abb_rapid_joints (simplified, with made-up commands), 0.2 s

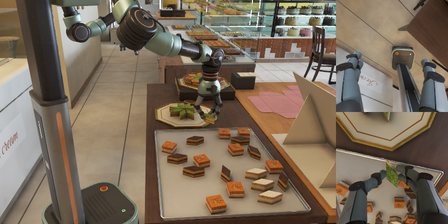R joints -15 48 86 49 -72 15, 340 -515 81, 1 0 -100, 95 -32 0, 22, tips 0 -20 145, 12 17 146, -12 21 147. L joints 7 -4 108 -5 -115 89, 436 218 202, 0 0 -100, 0 -100 0, 126, tips 0 75 145, 12 -74 147, -12 -74 147. Torso joints 945. Base. Camera -427 -1211 546, 58 71 -41, 78 -63 1
T_ROB_R: MoveAbsJ [-14.7,47.8,85.8,48.8,-72.2,15.3], v10, fine, tool0;
T_ROB_R: g_MoveTo 21.6;
T_ROB_R: Set_thumb [0.0,-20.1,145.1];
T_ROB_R: Set_index [11.5,16.5,146.0];
T_ROB_R: Set_middle [-11.5,20.5,146.9];
T_ROB_L: MoveAbsJ [6.7,-4.3,108.2,-4.7,-114.9,88.5], v10, fine, tool0;
T_ROB_L: g_MoveTo 126.1;
T_ROB_L: Set_thumb [0.0,75.1,145.4];
T_ROB_L: Set_index [11.5,-74.1,146.5];
T_ROB_L: Set_middle [-11.5,-74.1,146.5];
Set_torso [945.0];
Set_base [0.0,0.0,0.0];

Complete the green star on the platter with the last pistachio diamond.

T_ROB_R: MoveAbsJ [-7.0,37.4,87.1,37.7,-80.5,3.2], v400, fine, tool0;
T_ROB_R: g_MoveTo 19.9;
T_ROB_R: Set_thumb [0.0,-18.9,144.4];
T_ROB_R: Set_index [11.5,17.5,146.1];
T_ROB_R: Set_middle [-11.5,17.1,145.9];
T_ROB_L: MoveAbsJ [6.7,-4.2,108.2,-4.6,-114.9,88.6], v10, fine, tool0;
